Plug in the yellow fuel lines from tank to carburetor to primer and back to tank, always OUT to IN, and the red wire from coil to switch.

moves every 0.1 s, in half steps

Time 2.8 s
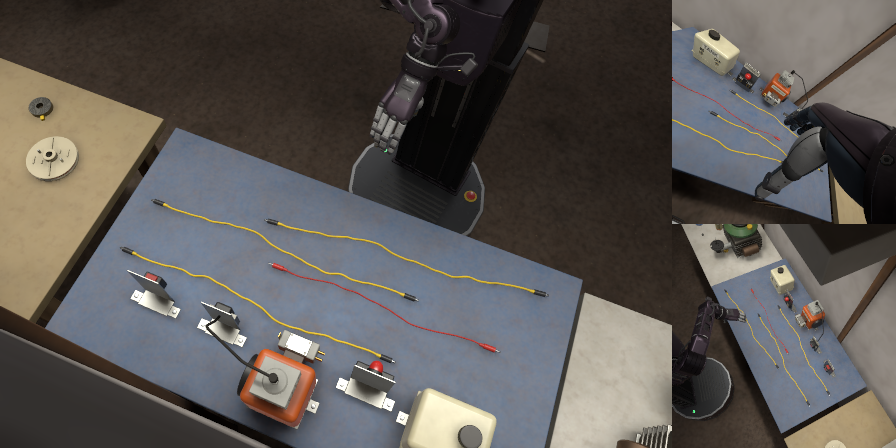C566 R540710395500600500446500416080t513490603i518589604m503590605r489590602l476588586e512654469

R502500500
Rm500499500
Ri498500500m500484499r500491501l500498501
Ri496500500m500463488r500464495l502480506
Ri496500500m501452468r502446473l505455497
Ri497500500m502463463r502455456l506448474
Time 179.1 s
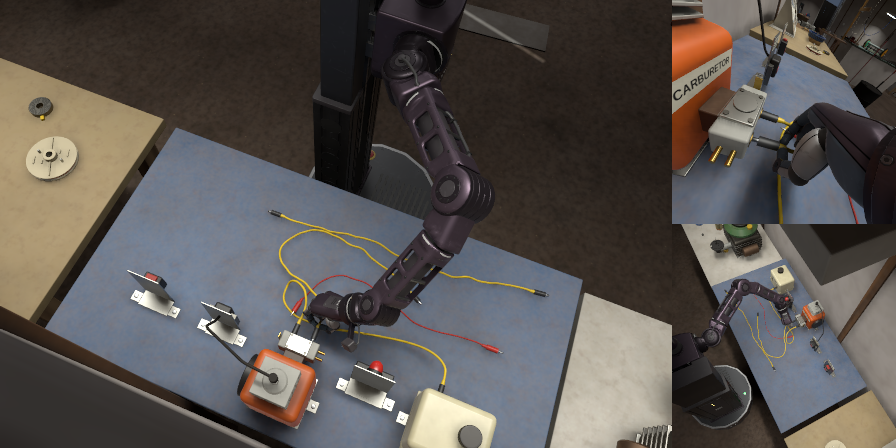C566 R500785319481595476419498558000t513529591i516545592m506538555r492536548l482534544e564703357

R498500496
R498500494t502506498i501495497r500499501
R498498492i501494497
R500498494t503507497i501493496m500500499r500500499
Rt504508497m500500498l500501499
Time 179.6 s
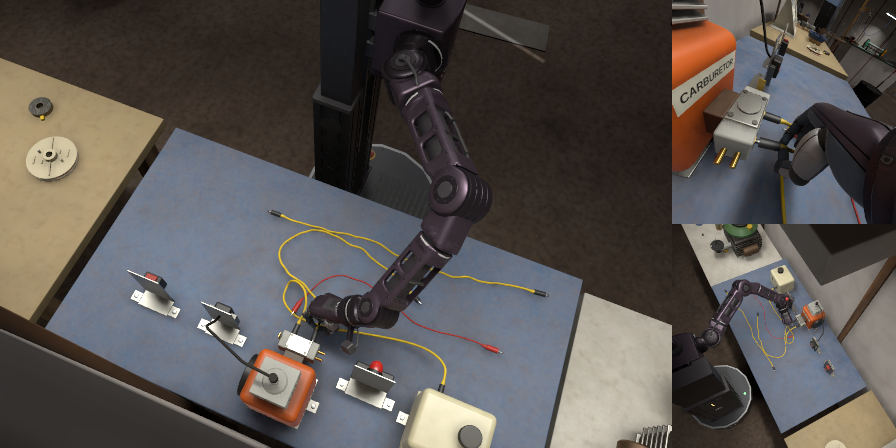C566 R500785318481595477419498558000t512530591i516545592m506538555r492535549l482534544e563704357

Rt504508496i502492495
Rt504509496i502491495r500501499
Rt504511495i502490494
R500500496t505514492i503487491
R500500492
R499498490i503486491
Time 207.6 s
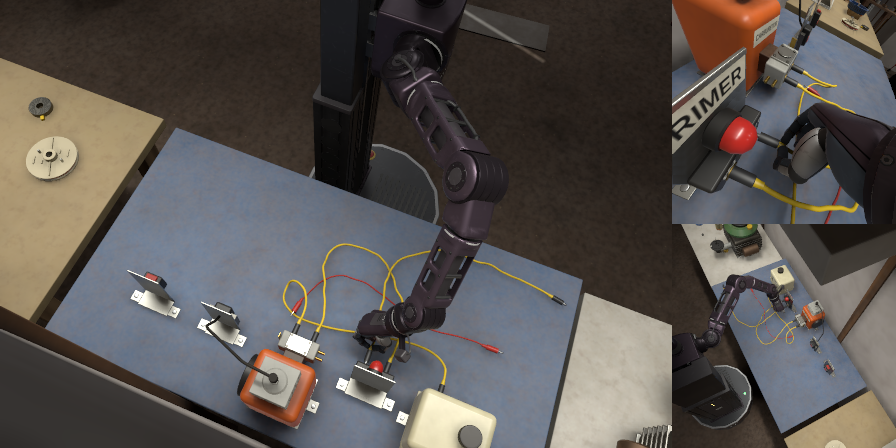C566 R529785307504594465412520543000t514532590i515547592m505537555r492535549l482534545e567695360

R497500490t502505498i501495498m500500499r500501499l500500499
Rt502506497i501494497l500501499
Rt502507497m500501498r500501498
Rt502508496i501493496l500501499
Ri502492495
Rt503509495i502491495
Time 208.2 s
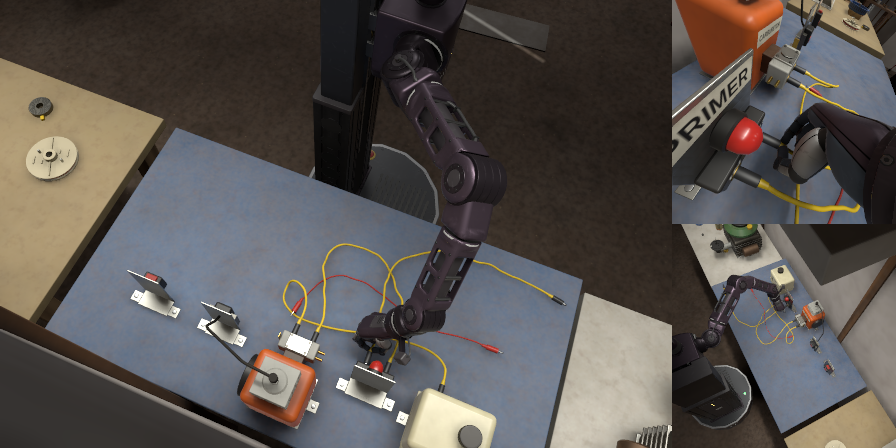C566 R529785306504594465412520543000t513532590i515547592m505538553r492536547l482535543e567696360

R498498498t503510495
R498498494i501490494
R498498492t502511494i501489493
R498498492i501488492
R498498492t502512493
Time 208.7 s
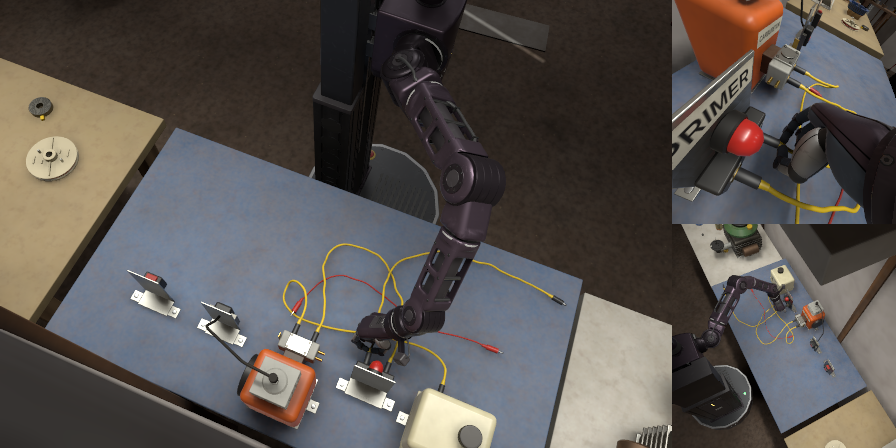C566 R529785306504594465412520544000t514532591i517547592m505538553r492536547l481535543e566696360

hold
hold
hold
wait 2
R500498492t503513492i501487492m500500499
R499498488
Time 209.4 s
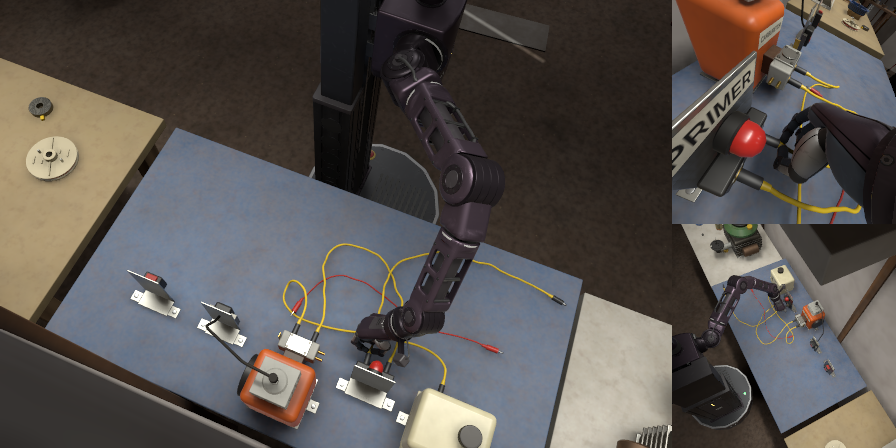C566 R528785305504594465412520544000t513532590i517547592m505538553r492536547l481535543e566697359

R499498486
R497500486t504513492
R497500484
R497500482
hold
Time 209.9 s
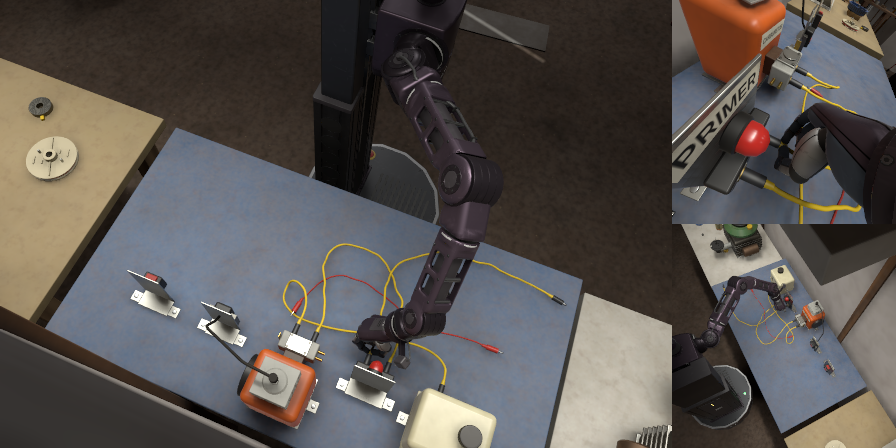C566 R529785304504594465412520544000t512533590i515547592m506538552r492536547l481535543e565698359

hold
hold
R497504486
R495508490
R495508488
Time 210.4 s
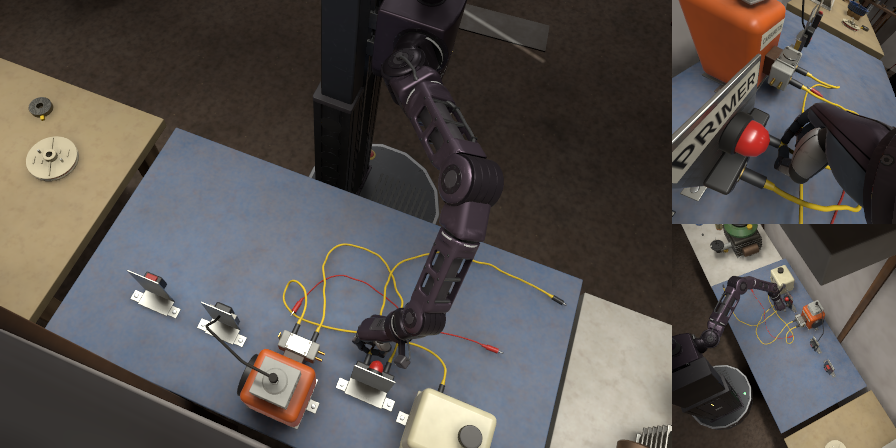C566 R529785304504594465412520544000t512533590i515547592m506538552r492536547l481535543e566698359

R495508484
R495506482
R493506478
hold
hold
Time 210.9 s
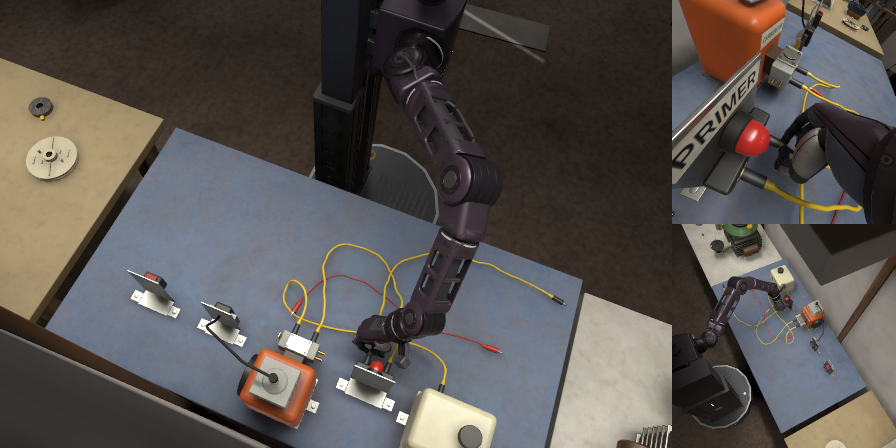C566 R529785304504594465413520544000t512533590i515548592m506538552r492536547l481535543e565699359

R495504480
R495502482
R495500480
R495500478
R495502476
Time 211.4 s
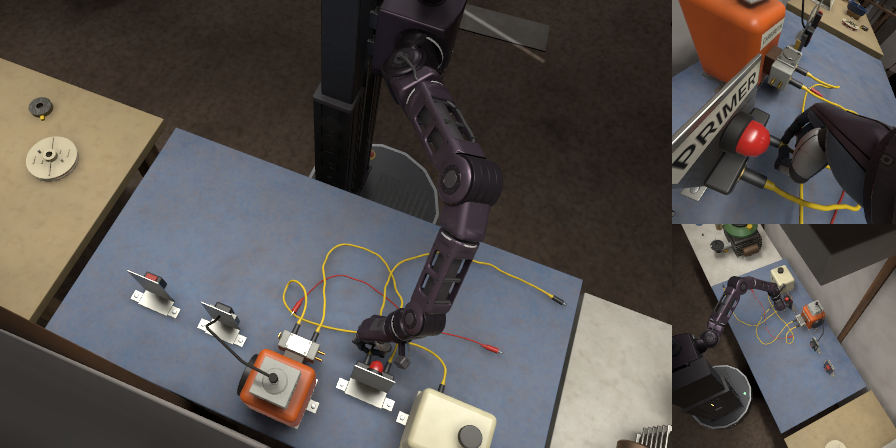C566 R529785304504594465413520544000t512533590i515548592m506538552r492536547l481535543e565698359

R492502474
hold
hold
R492504474
hold
hold
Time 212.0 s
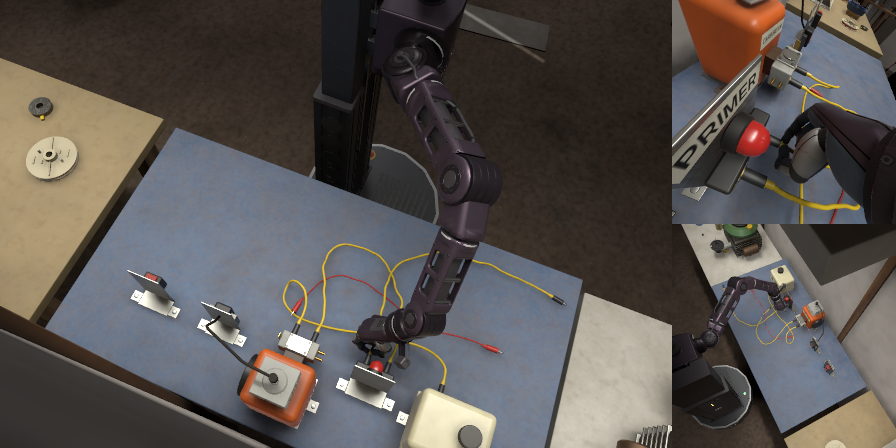C566 R529784304504594465413520545000t512533590i515548592m506538552r492536547l482535543e565698359

R493504482
R495504490
R496502496
R496502502
R496502506
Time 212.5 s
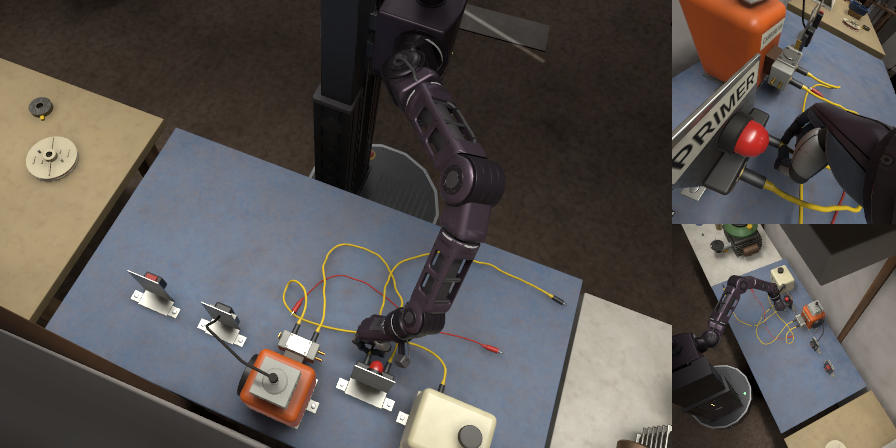C566 R529785305504593465412520543000t513533590i515547592m506538552r492536547l481535543e566697359

R498500508
R499498510
R501498510
R501498510
hold
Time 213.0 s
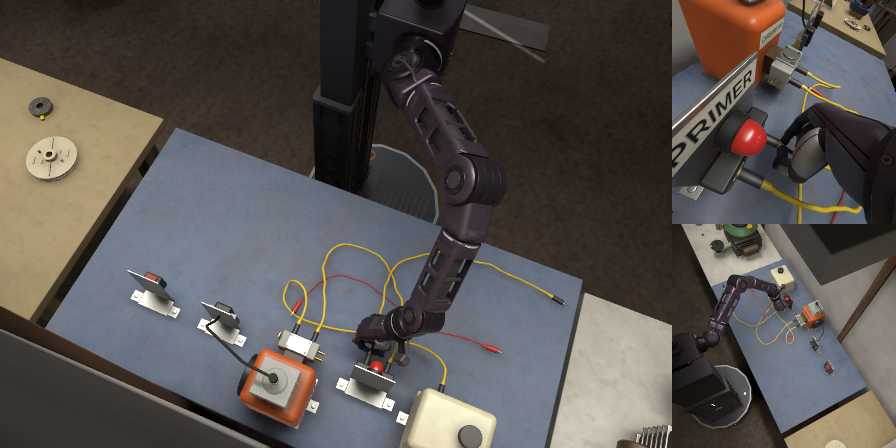C566 R529785305504593465412520543000t514532591i515547592m506538552r492536547l481535543e567696360

hold
R501498512
hold
R501498512
R501498514
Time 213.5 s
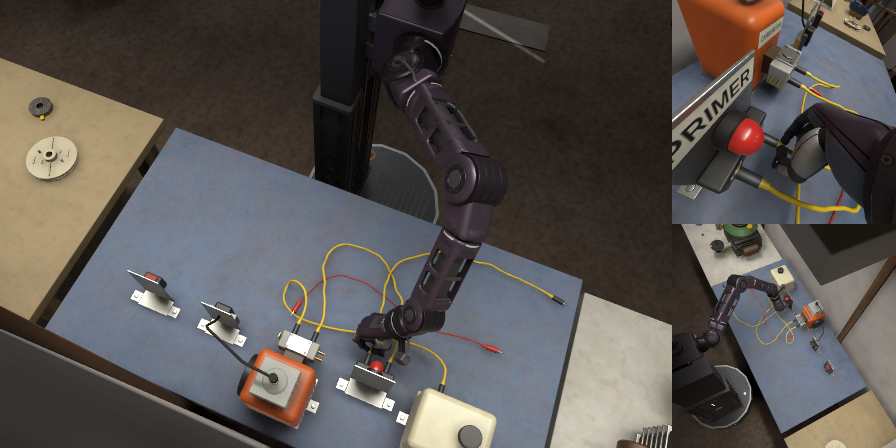C566 R529785306504593465412520543000t515532591i516546592m506538552r492536547l481535543e567695360

hold
hold
hold
R503498512
R505498514
R505498516
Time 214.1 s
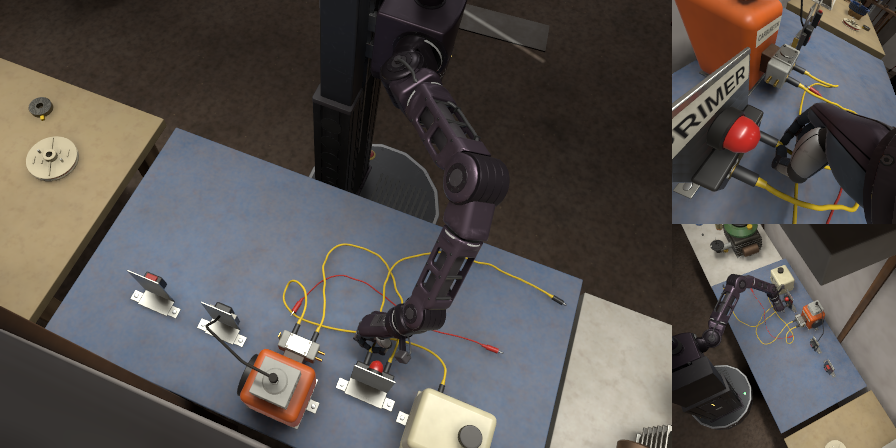C566 R529785307504593465412520543000t515532591i516546592m506538552r492536547l481535543e568695360

R505498516
R505498514
R505500510t501509495i502492495
R504500506t500506497i501494497
R502498506
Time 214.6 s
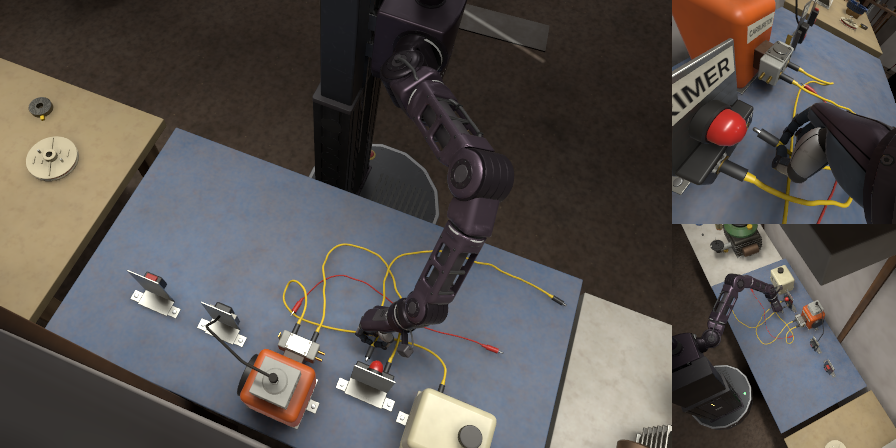C566 R530785309504593465412520543000t515532591i517546592m506538552r492536547l481535543e570694361

R502498506
hold
hold
hold
R498498502504496498500i501495497
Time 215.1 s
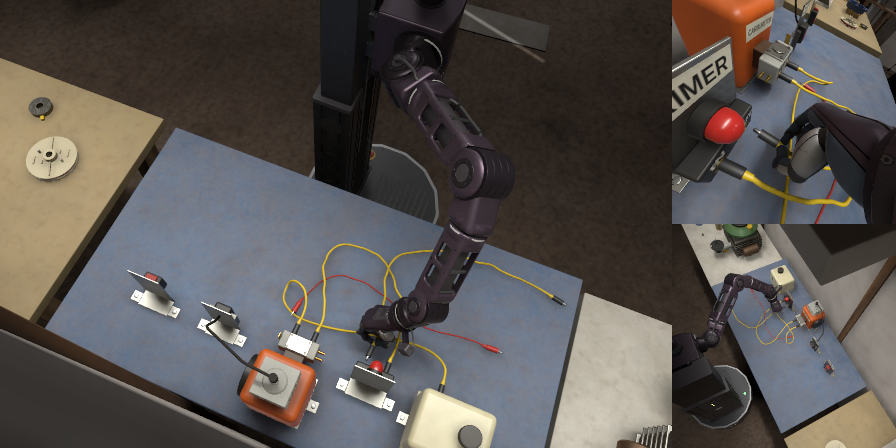C566 R531785310504593465412520543000t515532591i515546592m506538552r492536547l481535543e570694361

R498498502506492498500m500500501
R496498502506490496500t501505497
R496498500508490496500
R496498498506492498500m500499501r500500501
R498498496504494500500l501499501
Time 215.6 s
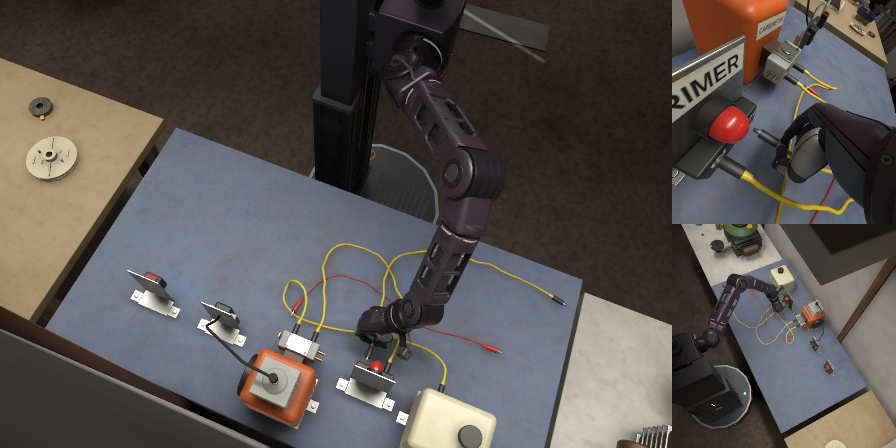C566 R530785310510595471410521538000t515532591i515546592m506538553r492536547l481535543e566692361

R498498496t500505498i501496498
R498500494m500500501
R496500494
R496498494
R498498496
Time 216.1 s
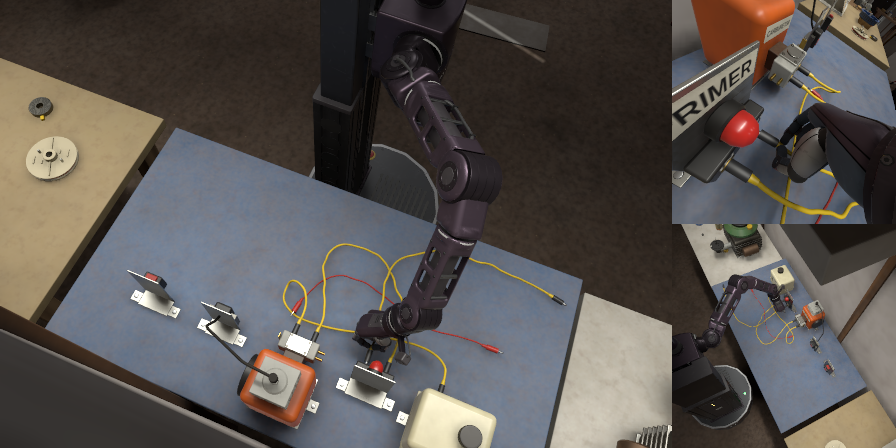C566 R529785307510595472409520536000t515532591i516547592m506537554r492536548l482534544e564694360

R498498496
R498498494
R498498492i501495497
Rt502506497i501494497
Ri501493496m500500499r500500499l500501499
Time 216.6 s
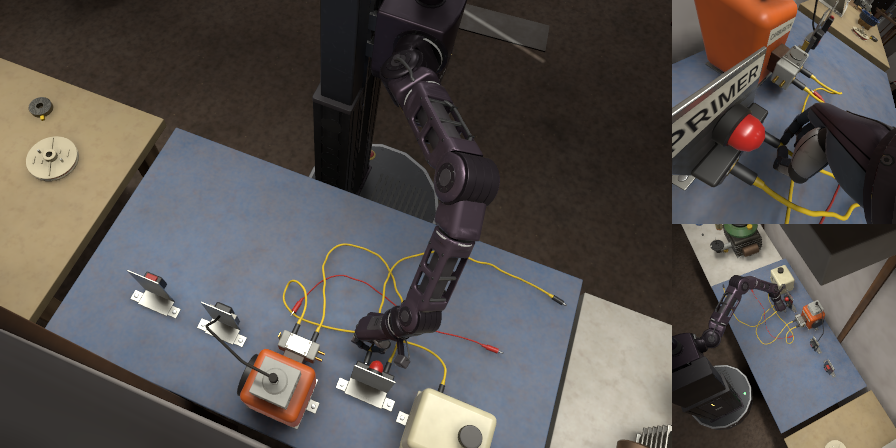C566 R529785306510596472409520537000t513532591i516547592m506537555r492536548l482534544e563695359

Rt502507496
Rt502508495i501492495
Rt502509495i502491495m500501499
hold
hold
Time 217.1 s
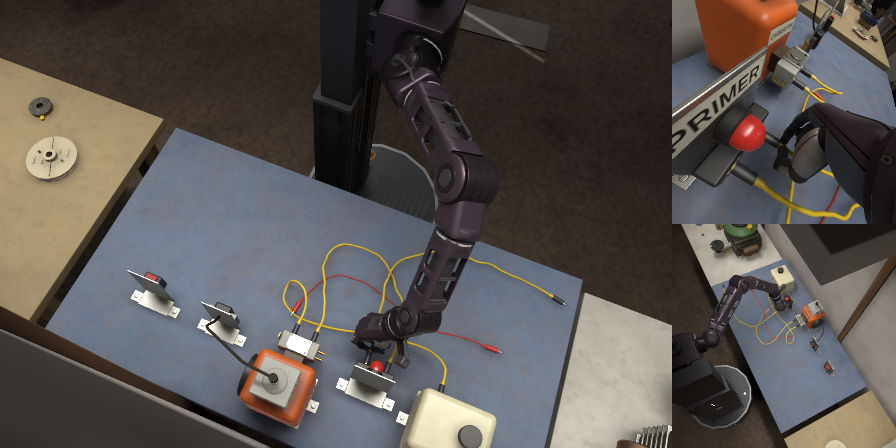C566 R529785306510595472409520537000t513532591i516547593m506538553r492536548l482535543e563695359

hold
R500498494t503512493i501487491
R499498490t503514492i501486490
R499498488
R499500488
